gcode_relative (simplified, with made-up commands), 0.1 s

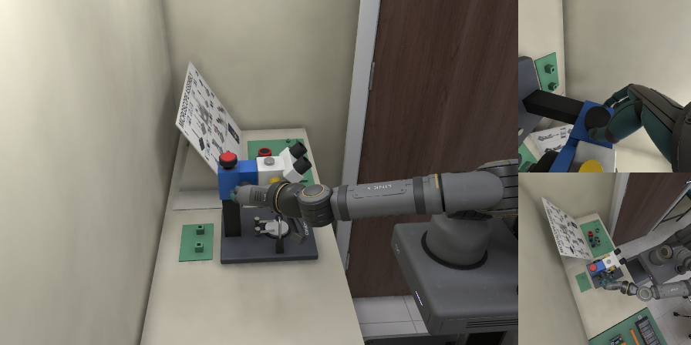R 554 -23 1002, 12 -86 -49, 98 1 21, 24, tips 12 13 104, 14 63 106, 5 37 53. Base. Camera 559 763 1597, -4 -82 -57, -100 6 -2

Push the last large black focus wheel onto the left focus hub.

G91 G1 X-0.2 Y-1.9 Z-0.3 A0.0 B0.0 C0.0 S9.8
